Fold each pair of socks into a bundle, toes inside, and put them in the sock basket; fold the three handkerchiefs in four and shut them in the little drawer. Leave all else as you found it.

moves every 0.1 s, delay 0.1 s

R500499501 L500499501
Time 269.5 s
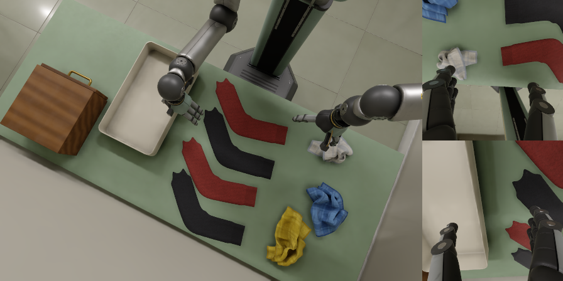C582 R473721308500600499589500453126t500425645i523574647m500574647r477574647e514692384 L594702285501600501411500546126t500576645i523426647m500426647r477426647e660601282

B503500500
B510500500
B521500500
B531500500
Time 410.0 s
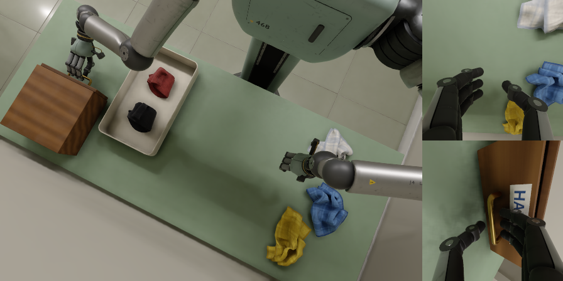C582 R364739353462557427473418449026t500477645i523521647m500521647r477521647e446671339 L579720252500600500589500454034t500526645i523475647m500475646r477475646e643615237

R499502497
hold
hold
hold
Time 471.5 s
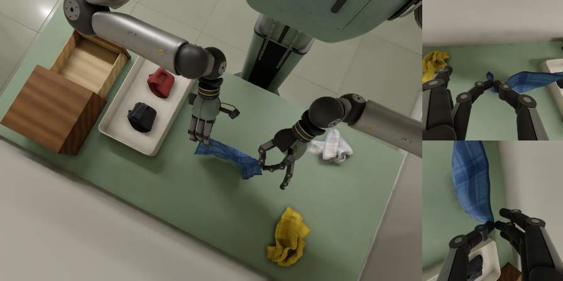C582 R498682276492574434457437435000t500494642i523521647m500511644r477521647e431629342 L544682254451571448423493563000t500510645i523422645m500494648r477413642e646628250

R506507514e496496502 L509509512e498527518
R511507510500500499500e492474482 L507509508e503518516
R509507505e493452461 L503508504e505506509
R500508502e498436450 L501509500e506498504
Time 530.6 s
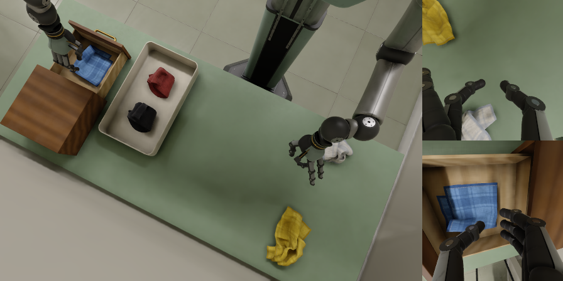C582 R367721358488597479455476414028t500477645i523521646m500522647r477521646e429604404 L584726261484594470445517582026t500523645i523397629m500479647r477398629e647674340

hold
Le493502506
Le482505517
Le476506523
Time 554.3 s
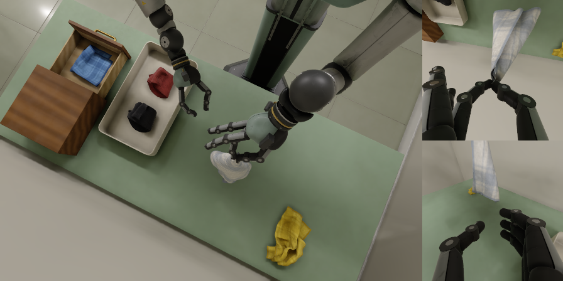C582 R492697301535538414408500462028t500477645i523521646m500522647r477521646e432617405 L519648258450574455582523448000t500506642i523411640m500495648r477422645e597672318

hold
hold
hold
hold
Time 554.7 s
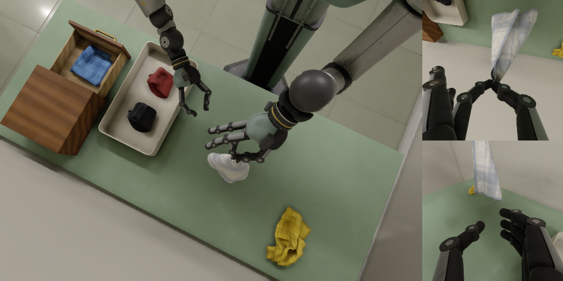C582 R492697301535538414408500462028t500477645i523521646m500522647r477521646e432617405 L519648258450574455582523448000t500506642i523411640m500495648r477422645e597672318

hold
hold
hold
hold
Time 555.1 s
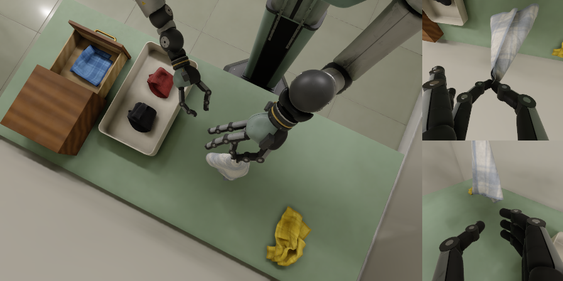C582 R492697301535538414408500462028t500477645i523521646m500522647r477521646e432617405 L519648258450574455582523448000t500506642i523411640m500495648r477422645e597672318

hold
hold
hold
hold
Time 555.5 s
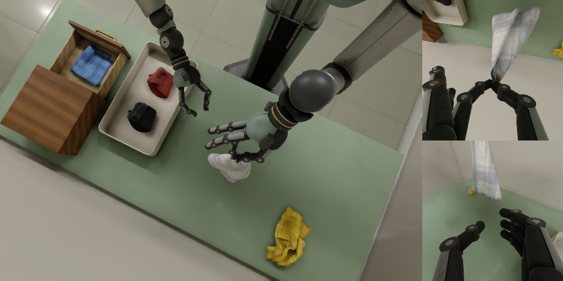C582 R492697301535538414408500462028t500477645i523521646m500522647r477521646e432617405 L519648258450574455582523448000t500506642i523411640m500495648r477422645e597672318

hold
hold
hold
hold
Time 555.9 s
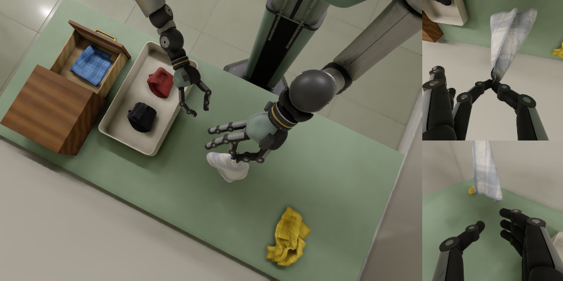C582 R492697301535538414408500462028t500477645i523521646m500522647r477521646e432617405 L519648258450574455582523448000t500506642i523411640m500495648r477422645e597672318

hold
hold
hold
hold
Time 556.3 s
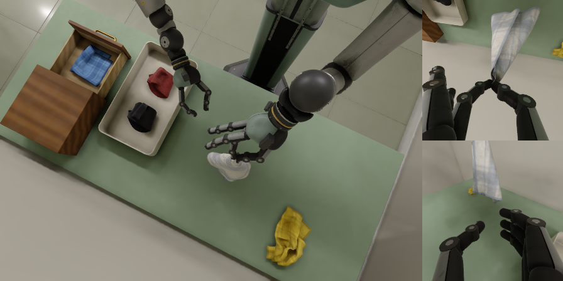C582 R492697301535538414408500462028t500477645i523521646m500522647r477521646e432617405 L519648258450574455582523448000t500506642i523411640m500495648r477422645e597672318

hold
hold
hold
hold
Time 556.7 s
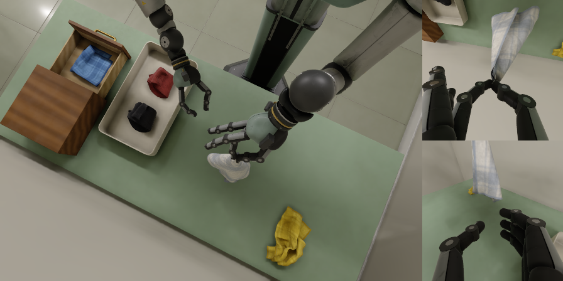C582 R492697301535538414408500462028t500477645i523521646m500522647r477521646e432617405 L519648258450574455582523448000t500506642i523411640m500495648r477422645e597672318

hold
hold
hold
hold
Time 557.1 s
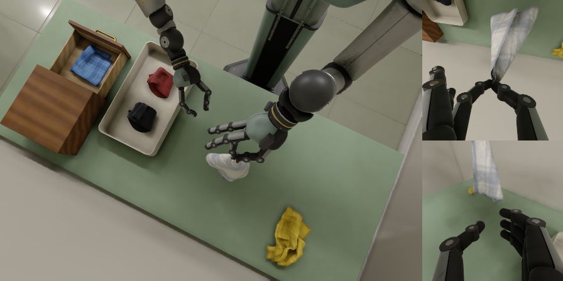C582 R492697301535538414408500462028t500477645i523521646m500522647r477521646e432617405 L519648258450574455582523448000t500506642i523411640m500495648r477422645e597672318

hold
hold
hold
hold
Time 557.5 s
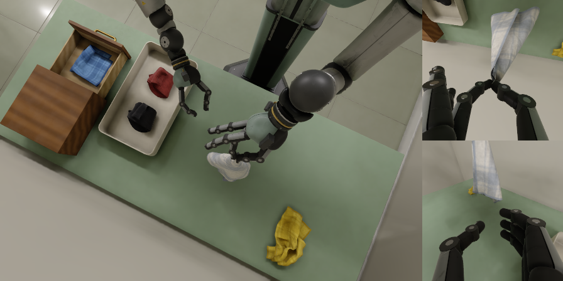C582 R492697301535538414408500462028t500477645i523521646m500522647r477521646e432617405 L519648258450574455582523448000t500506642i523411640m500495648r477422645e597672318

hold
hold
hold
L502499501501498501500
L501499500503496503500
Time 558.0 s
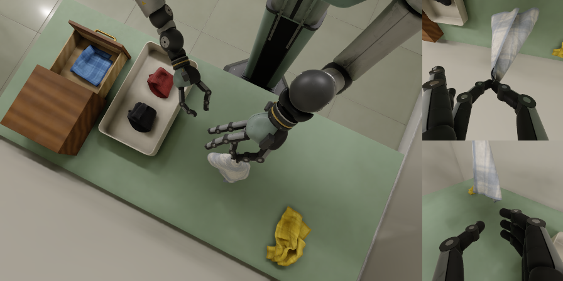C582 R492697301535538414408500462028t500477645i523521646m500522647r477521646e432617405 L519648258450574455582523448000t500506642i523411640m500495648r477422645e597672318

L501499500505495505500
L502500501507494506500
L502500501507492507500
L501499500508491507500
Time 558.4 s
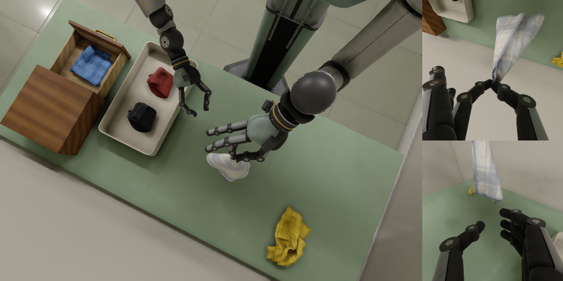C582 R492697301535538414408500462028t500477645i523521646m500522647r477521646e432617405 L519648258449574457584534458000t500506642i523411640m500494648r477422645e596672320

L501499500508492507500
L502499500508491508500
L502500500507491508500
L502499500507492508500
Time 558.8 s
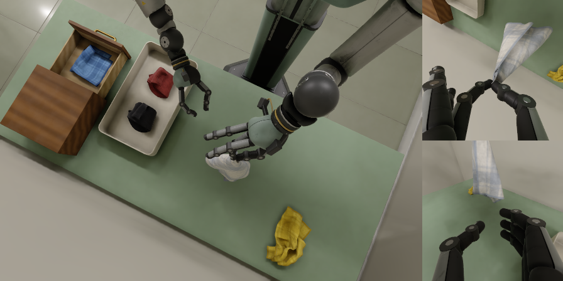C582 R492697301535538414408500462028t500477645i523521646m500522647r477521646e432617405 L519648257446574459584547474000t500506642i523411640m500495648r477422645e594672322

L501499500508492508500e498500502
L501499501508491507500
L502499500508491507500
L502499500508492508500e497500503
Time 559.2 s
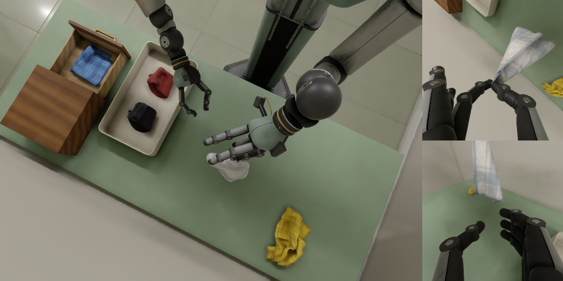C582 R492697301535538414408500462028t500477645i523521646m500522647r477521646e432617405 L519648257443572460580559492000t500506642i523411640m500495648r477422645e594673323

L501499501508492508500
L502499501508491507500e502500498
L502499500507491507500
L502500500507491508500e501500500
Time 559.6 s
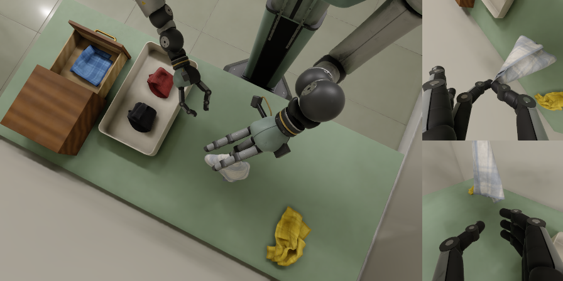C582 R492697301535538414408500462028t500477645i523521646m500522647r477521646e432617405 L519648257440570462573568510000t500506642i523411640m500495648r477422645e594673324

L502500501508492507500e500500497
L502499500509492507500e497499497
L501499500510492507500e496498497
L501499501510492506500e497497495
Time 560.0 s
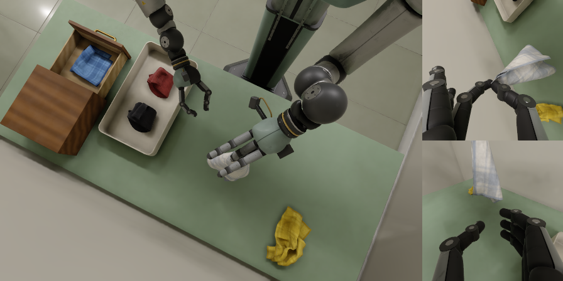C582 R492697301535538414408500462028t500477645i523521646m500522647r477521646e432617405 L519648257437568463563573527000t500506642i523411640m500495648r477422645e594673324

L502499501510493506500e497497495
L502499500510493506500
L501499500510493506500e497498494
L501500501510492506500
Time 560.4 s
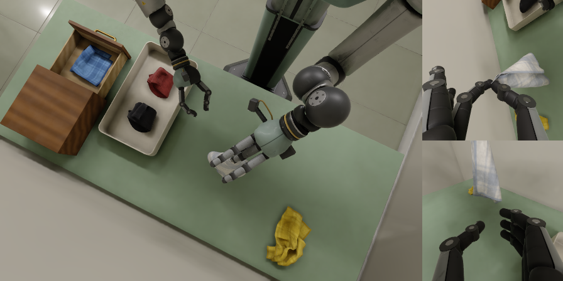C582 R492697301535538414408500462028t500477645i523521646m500522647r477521646e432617405 L519648257435568466552572545000t500506642i523411640m500494648r477422645e593672323

L502500500510492505500e498498495
L502499500510493506500e498497493
L502499500510493506500
L502499501510492506500e497498496
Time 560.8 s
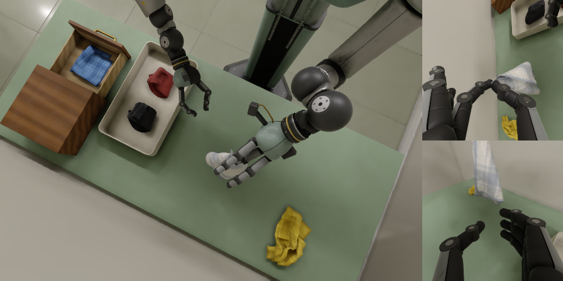C582 R492697301535538414408500462028t500477645i523521646m500522647r477521646e432617405 L519648257432567469540568561000t500506642i523411640m500495648r477422645e592671320

L502499500510492506500e497499497
L502499500510493506500e497498496
L502499501510493506500
L502499501510493506500e498498497
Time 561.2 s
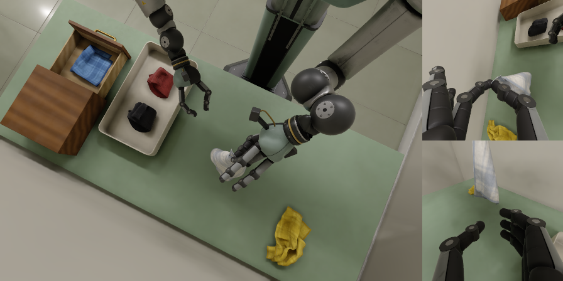C582 R492697301535538414408500462028t500477645i523521646m500522647r477521646e432617405 L519648257430566471526561575000t500506642i523411640m500495648r477422645e591671319

L502500500510492506500
L502500500510492506500
L502500500509493505500e498499497
L502499500508494505500
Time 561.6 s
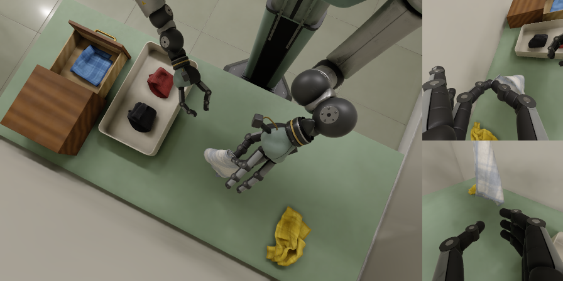C582 R492697301535538414408500462028t500477645i523521646m500522647r477521646e432617405 L519648257427563473511550586000t500506642i523411640m500494648r477422645e590670319

L502499500507495504500e500498496
L502500501505496503500e501498494
hold
hold
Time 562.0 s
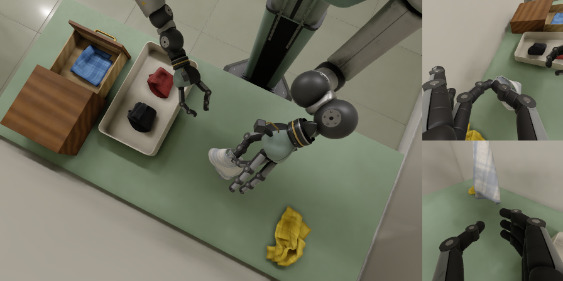C582 R492697301535538414408500462028t500477645i523521646m500522647r477521646e432617405 L519649257426562474503542591000t500506642i523411640m500495648r477422645e591670317

L501498501500500500500
hold
hold
hold
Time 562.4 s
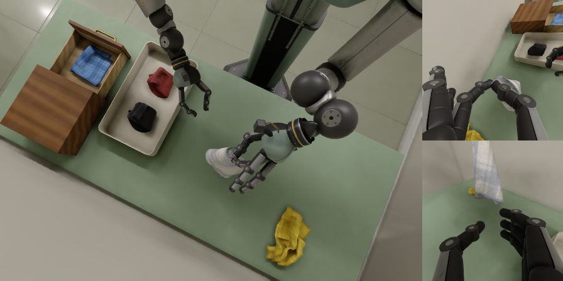C582 R492697301535538414408500462028t500477645i523521646m500522647r477521646e432617405 L519648257426562474503542591000t500506642i523411640m500494648r477422645e591670317

hold
hold
L503499501
hold
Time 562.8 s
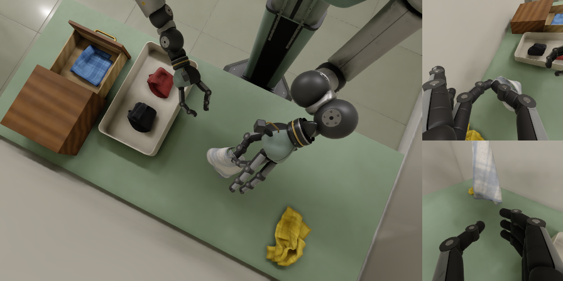C582 R492697301535538414408500462028t500477645i523521646m500522647r477521646e432617405 L519648257426562474503542591000t500506642i523411640m500494648r477422645e591670317

hold
hold
hold
hold
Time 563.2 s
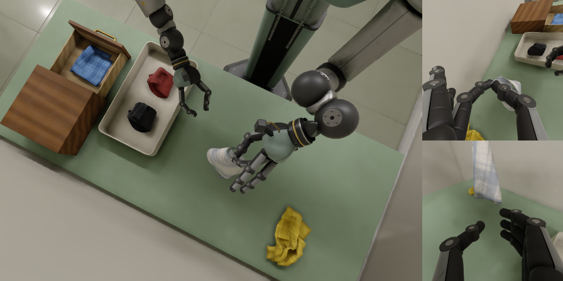C582 R492697301535538414408500462028t500477645i523521646m500522647r477521646e432617405 L519648257426562474503542591000t500506642i523411640m500494648r477422645e591670317

hold
hold
hold
hold
